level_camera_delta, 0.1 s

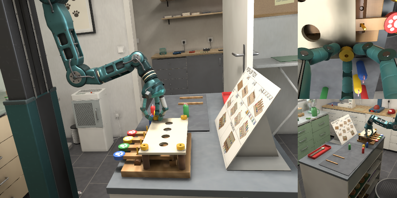R -7 355 955, -1 100 0, -73 -1 69, 26, tips 0 -23 152, 18 10 152, -17 10 152. Base. Camera 466, -3 28 96, 100 10 0

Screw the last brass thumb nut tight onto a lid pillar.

R501499499500457499495t500504500i498499500m502499500 B500500500
